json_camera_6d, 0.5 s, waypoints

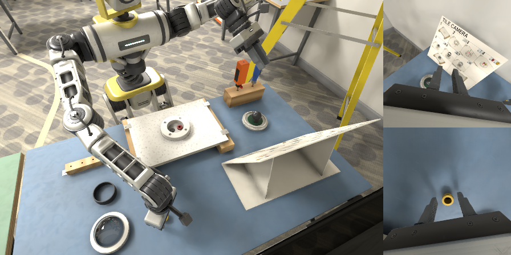R -85 284 639, 0 64 77, -34 72 -60, 49. L 232 -208 646, 60 77 20, -62 61 -50, 24. Base. Camera 705, 1 -64 -77
{"right": {"position": [-0.085, 0.284, 0.639], "rotation": [0.942, 0.261, -0.211, -0.336, 0.725, -0.602], "gripper": 0.049}, "left": {"position": [0.232, -0.208, 0.646], "rotation": [0.507, -0.175, -0.844, -0.618, 0.609, -0.497], "gripper": 0.024}, "base": [0.000, 0.000, 0.000]}

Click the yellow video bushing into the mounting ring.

{"right": {"position": [-0.085, 0.286, 0.641], "rotation": [0.942, 0.267, -0.203, -0.335, 0.724, -0.603], "gripper": 0.009}, "left": {"position": [0.232, -0.208, 0.646], "rotation": [0.507, -0.175, -0.844, -0.618, 0.609, -0.497], "gripper": 0.024}, "base": [0.000, 0.000, 0.000]}
